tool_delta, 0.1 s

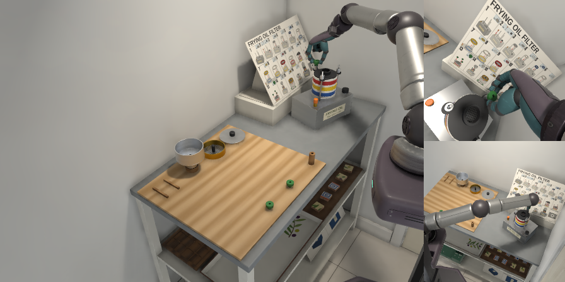R 398 655 1439, 0 100 0, -80 0 60, 22, tips 15 28 124, 24 64 125, 6 65 125, -10 40 66, -21 39 59. Base. Camera 1769, -5 59 81, 100 8 0

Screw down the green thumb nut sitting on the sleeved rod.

R499499500500501500483t500507499i500498500m500495499r500500497l501500497 B500500500
